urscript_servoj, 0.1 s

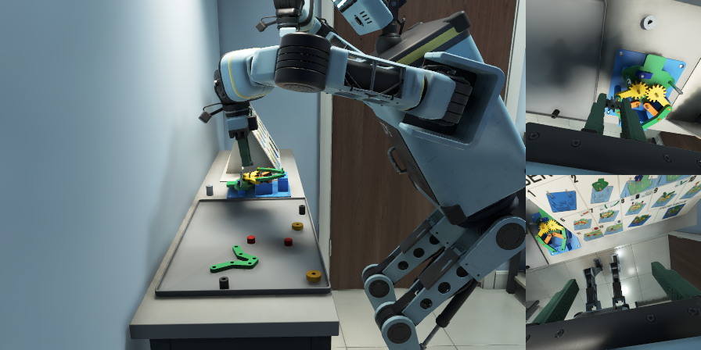R joints 159 40 -88 107 -53 105 -107, 398 -170 1145, 0 0 -100, 0 -100 0, 110. L joints 137 26 -106 92 113 -85 61, 511 116 925, -15 0 -99, 0 -100 0, 22. Torso joints 356. Base. Camera 406 1185 1181, 6 -96 -27, -100 -5 -3
servoj([2.7663, 0.6943, -1.5388, 1.8747, -0.9334, 1.8320, -1.8664]) # right
rq_move(0) # right
servoj([2.3990, 0.4553, -1.8536, 1.5990, 1.9646, -1.4862, 1.0694]) # left
rq_move(204) # left
set_torso([0.356])
set_base([0.000, 0.000, 0.0000])

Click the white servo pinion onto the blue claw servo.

servoj([2.7653, 0.6951, -1.5390, 1.8763, -0.9337, 1.8303, -1.8660]) # right
servoj([2.3577, 0.3180, -1.8495, 1.4155, 1.9667, -1.4869, 1.0004]) # left
rq_move(255) # left
set_base([0.000, 0.000, -0.0003])
